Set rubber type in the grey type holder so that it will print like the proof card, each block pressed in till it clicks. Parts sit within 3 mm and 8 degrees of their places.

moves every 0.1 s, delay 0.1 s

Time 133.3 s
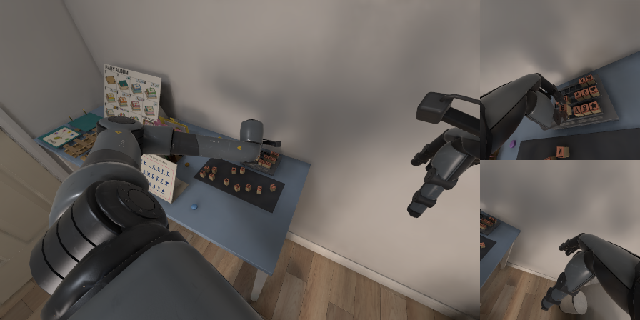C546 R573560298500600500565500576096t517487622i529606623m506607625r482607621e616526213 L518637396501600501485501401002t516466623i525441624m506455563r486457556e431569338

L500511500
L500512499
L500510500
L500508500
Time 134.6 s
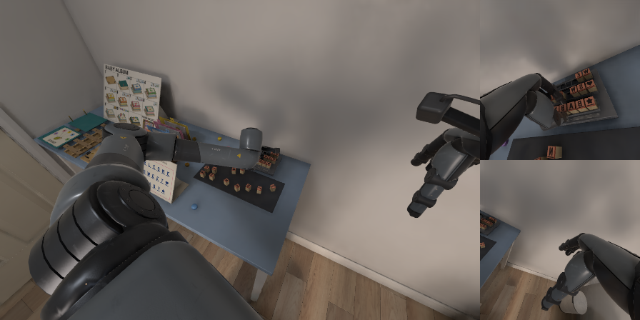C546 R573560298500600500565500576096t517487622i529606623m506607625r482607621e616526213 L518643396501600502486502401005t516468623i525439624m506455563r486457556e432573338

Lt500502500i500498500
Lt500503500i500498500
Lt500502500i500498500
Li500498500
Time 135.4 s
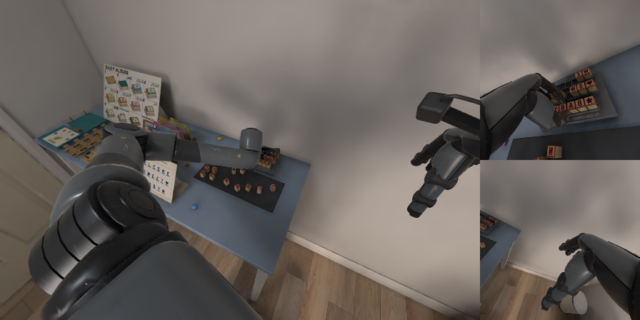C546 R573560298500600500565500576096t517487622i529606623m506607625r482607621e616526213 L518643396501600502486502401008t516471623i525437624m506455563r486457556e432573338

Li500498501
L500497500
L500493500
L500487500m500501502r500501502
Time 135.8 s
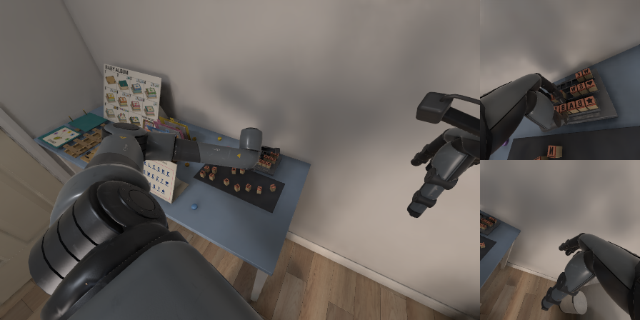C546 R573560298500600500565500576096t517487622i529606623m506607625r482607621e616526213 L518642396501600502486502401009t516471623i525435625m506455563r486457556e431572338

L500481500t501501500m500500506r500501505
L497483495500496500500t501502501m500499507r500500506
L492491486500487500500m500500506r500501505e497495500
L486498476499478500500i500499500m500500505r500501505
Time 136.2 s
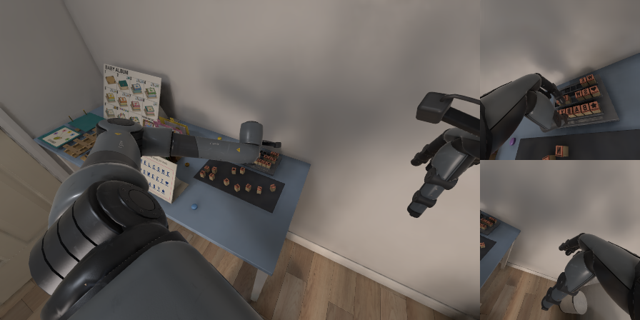C546 R573560298500600500565500576096t517487622i529606623m506607625r482607621e616526213 L517636394502600502491502400011t517472623i525435625m506455569r487458561e430569338

L482500469499471501500m500501504r500501504
L480501464499466501500
L480500463499464501500m500500502r500500502
L480500463499465501500m500500501e505514498
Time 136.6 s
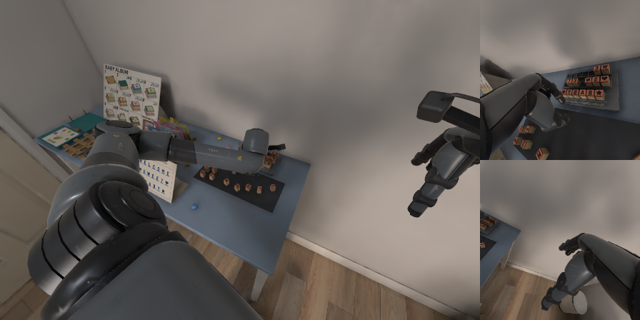C546 R573560298500600500565500576096t517487622i529606623m506607625r482607621e616525213 L509635381501600501535501406011t517473624i525434625m506456574r487459566e430573336

L479501463499465501500e505515497
L481502466499468501500
L484506471499473502500e504514496
L488508480499482502500e503505499
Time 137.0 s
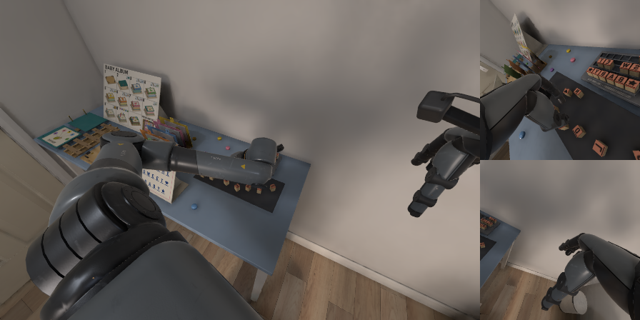C546 R573560298500600500565500576096t517487622i529606623m506607625r482607621e616525213 L501636366501600501575500434012t517473624i525434625m506456575r487459567e431579335

L493508487499492501500
L496506493
L499504497
hold
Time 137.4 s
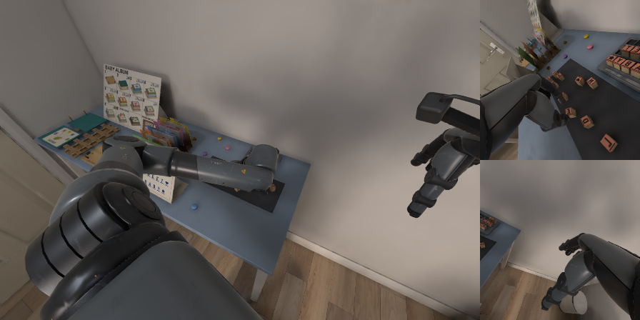C546 R573560298500600500565500576096t517487622i529606623m506607625r482607621e616526213 L498639361500600500582500443012t517473624i525434625m506456575r487459567e430580334

hold
hold
hold
L498506501
L497512501
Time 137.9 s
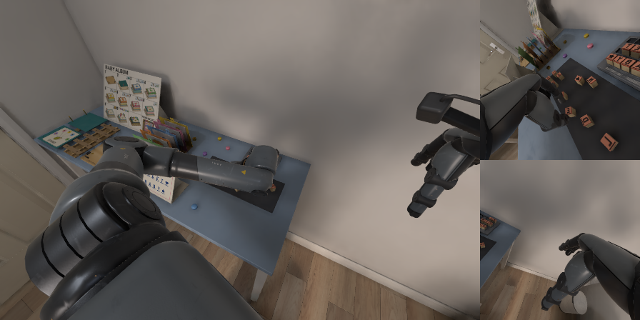C546 R573560298500600500565500576096t517487622i529606623m506607625r482607621e616526213 L498640361500600500582500443012t517473624i525434625m506456575r487459567e430580334

L498514501
L500512500t500496500i500502500
L500508499t500494500i500504500
L500504499t500494500i500504500
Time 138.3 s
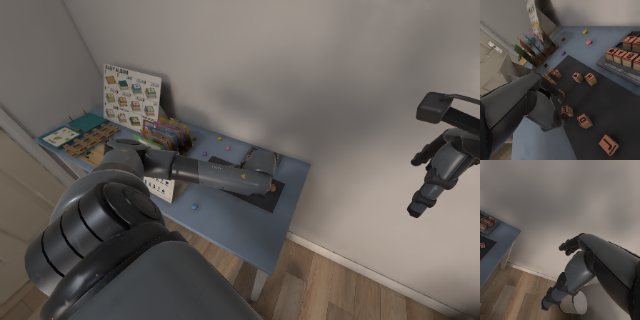C546 R573560298500600500565500576096t517487622i529606623m506607625r482607621e616526212 L497645361500600500582500443009t517471624i525435625m506456575r487459567e431582333

L500502500i500505500
Lt500496499i500503499
Lt501490497i499509497m500500498r500500498
L500498500t502484494i499514494m500500497r500500497
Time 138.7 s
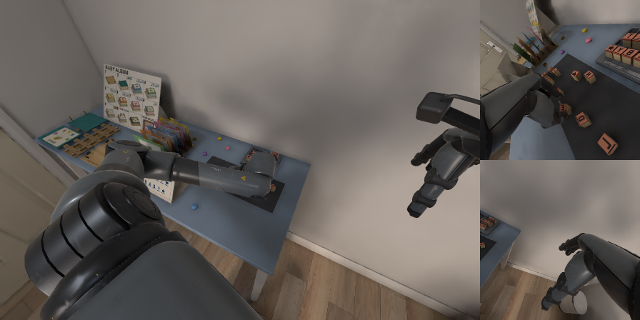C546 R573560298500600500565500576096t517487622i529606623m506607625r482607621e616526213 L497646361500600500582500443003t517467624i525439625m506456575r487459567e431582333

L500491500t502486495i499513495m500500497
L500483500i499514495m500500497r500500497
L500477500t503485495i499516494m500500497r500500497e498487505
L501475502500502500500t504484495m500500497r500500497e498484506
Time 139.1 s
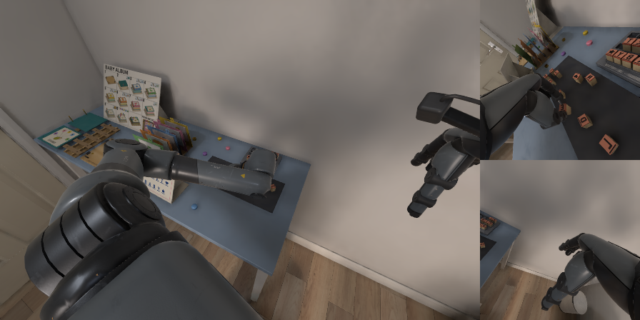C546 R573560298500600500565500576096t517487622i529606623m506607625r482607621e616526213 L497641361500600500582500443001t516465623i525439624m506456571r487459563e430579334

L508480511500509500500m500500497r500500497e500486506
L515488522499518500500m500500497r500500497
L522494534499527500500t504485495i499515494m500500497
L526498541500532500500t504486496i499514495m500500497r500499498
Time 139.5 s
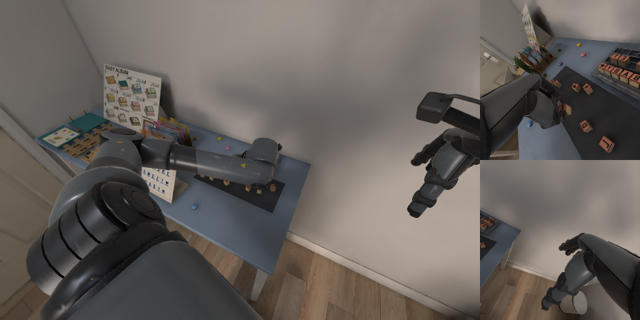C546 R573560298500600500565500576096t517487622i529606623m506607625r482607621e616526213 L502634368500600500569500428001t515465623i525440624m506456567r487459559e431574337

L528500544500535499500t504487496i499513495m500500497r500499498
L529500544500535499500m500499498
L529499544501536499500t504488496i499512496r500499499e504490505
L528500543501535498500e506492505
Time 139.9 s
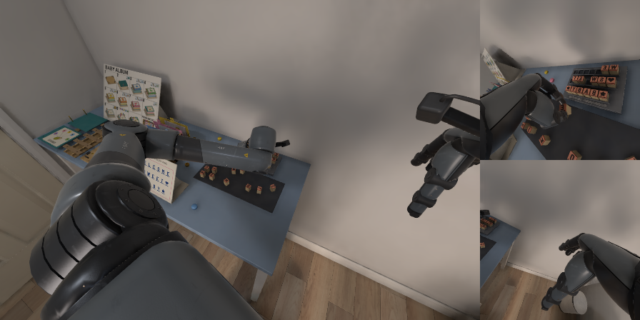C546 R573560298500600500565500576096t517487622i529606623m506607625r482607621e616526213 L515633387499600499525499403001t516465623i525439624m506455564r487458557e434570340

L524501537501530498500t504489497e507496504
L519504528501523499500i499512496e509500504
L512505518501513499500t503490497i499511496
L506506510
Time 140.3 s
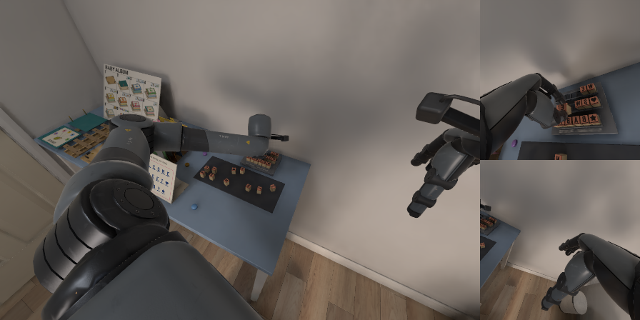C546 R573560298500600500565500576096t517487622i529606623m506607625r482607621e616526212 L524634401499600500485500401002t517465623i525439625m506455563r486458557e438569341

L503505504t503490497
L501503501
hold
hold
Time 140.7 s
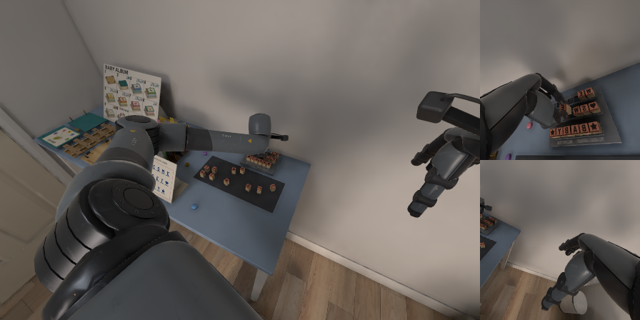C546 R573560298500600500565500576096t517487622i529606623m506607625r482607621e616525213 L525636403500600500484500401002t517466623i525439624m506455563r486458557e439570341

hold
L499502499501498499500
L498505498502497498500
L498509498502498499500
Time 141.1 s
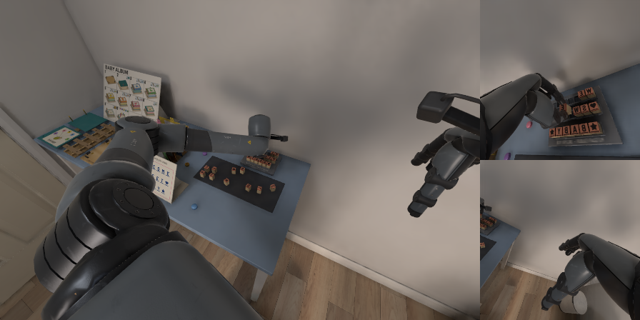C546 R573560298500600500565500576096t517487622i529606623m506607625r482607621e616525213 L525637402501600502486502401002t517466623i525439624m506455563r486458557e438571341

L499512499
L500511500
L501510500
L500508500
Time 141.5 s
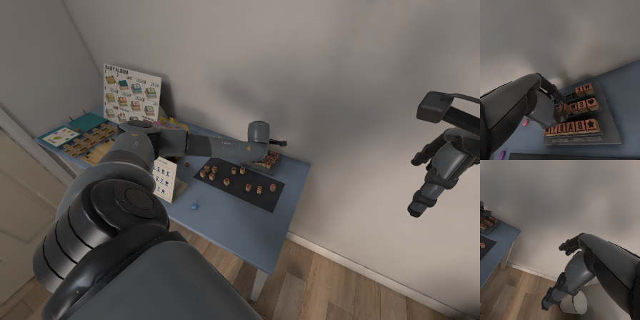C546 R573560298500600500565500576096t517487622i529606623m506607625r482607621e616525213 L525642402501600503487503401002t517466623i525439624m506455563r486458557e439574340

L500506500
L500503500
L499502500
hold
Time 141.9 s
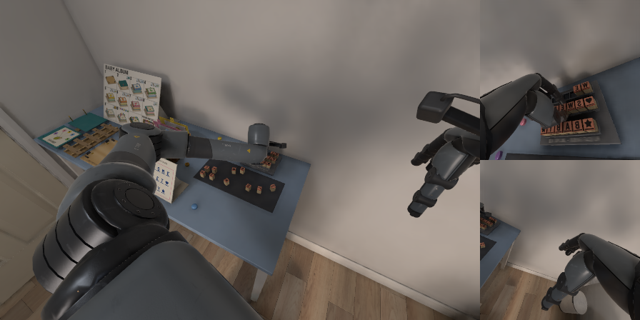C546 R573560298500600500565500576096t517487622i529606623m506607625r482607621e616525213 L525643403501600503487503401002t517466623i525440624m506455563r486458557e440574341

hold
Lt501494498i499505498
Lt500499500i500500501
Lt500501500i500499500
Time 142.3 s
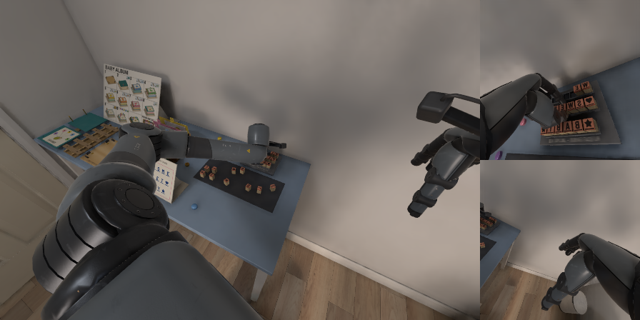C546 R573560298500600500565500576096t517487622i529606623m506607625r482607621e616525213 L525643403502600503487503401003t516466623i525439625m506455563r486458557e439574340

Lt500502500i500499500
L500501500t500502500i500498499
Lt500503500i500497500
Lt500503500i500497500
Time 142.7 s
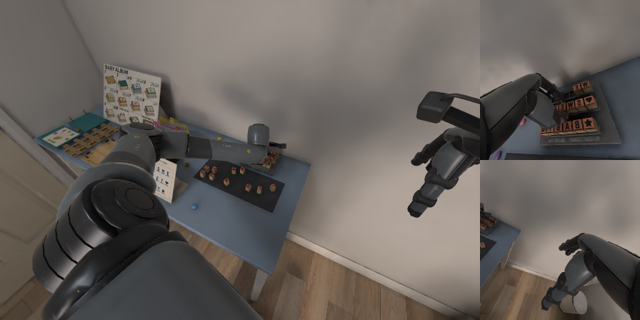C546 R573560298500600500565500576096t517487622i529606623m506607625r482607621e616525212 L525644402501600503487503401006t516469623i525436624m506455563r486458557e439575340

Li500499500
Lt501502500i500501500
Lt501502500
hold
